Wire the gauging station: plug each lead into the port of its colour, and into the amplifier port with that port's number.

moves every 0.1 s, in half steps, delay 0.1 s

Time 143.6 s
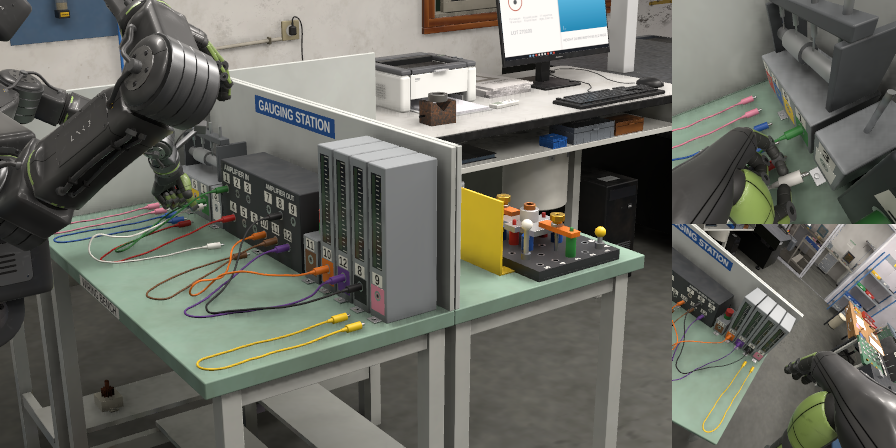C519 R443571608499600500585501553096t515488623i521606624m504606625r487607622l472604602e453552531 L418670784544590503547479414002t515466606i523443609m506455563r490457556l478458551e341593733

Lt502489494i497510493
Lt502494497i502508495m500500499
Li502507495
hold
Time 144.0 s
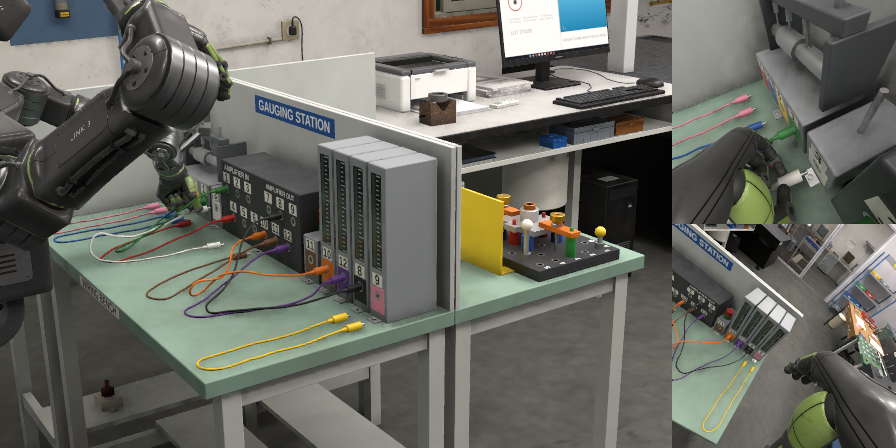C519 R443571607499600500585501553096t515488623i521606624m504606625r487607622l472604602e453552531 L419671784545589503547479414002t515466606i519443609m506455562r490457556l478458551e344594733

Li501507496
hold
hold
L504498500497494506500
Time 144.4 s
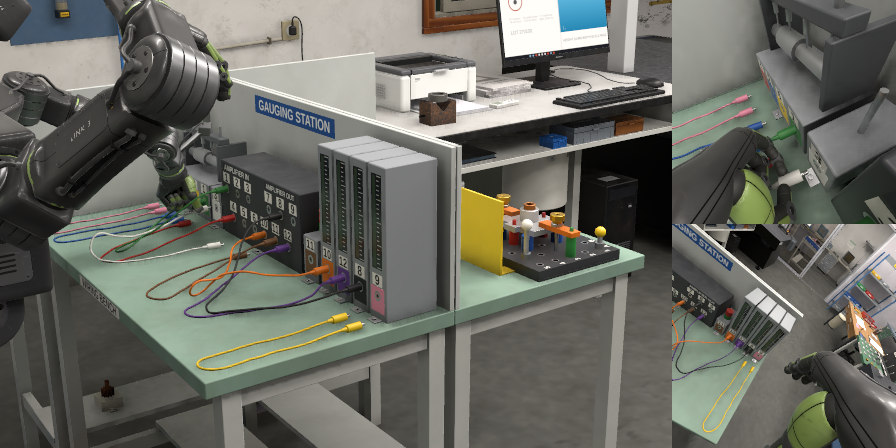C519 R443571608499600500585501553096t515488623i521606624m504606625r487607622l472604602e453552531 L419671784545589503547479414002t516466606i520443609m506455562r490457556l478458551e344594733

L508500502495490512500
L511500503493490513500
L511498503493490513500
L511496503
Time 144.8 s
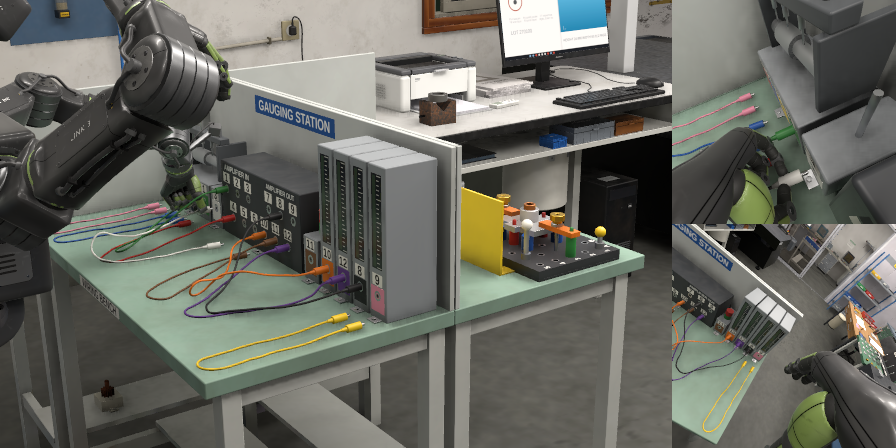C519 R443571608499600500585501553096t515488623i521606624m504606625r487607622l472604602e453552531 L420672785538593501554479418002t516466606i520443609m506455562r490457556l478458551e350594732

L509496504499496503500
L507498505
L510498502
Lm500500501
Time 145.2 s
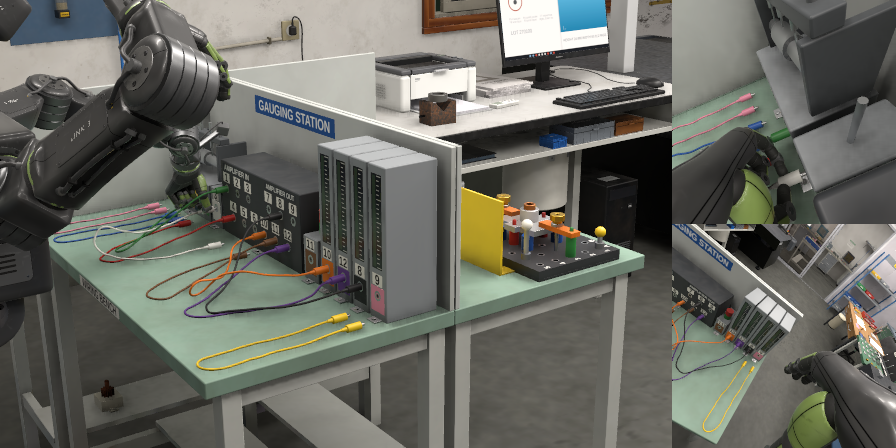C519 R443571607499600500585501553096t515488623i521606624m504606625r487607622l472604602e453552531 L422672786535594501557480420002t515466606i520443609m506455562r490457556l478458551e356595731

L504496500t502493496i501509494
Lt502491496i501510494
Lt502490495i501511493
Lt502488494i501513492
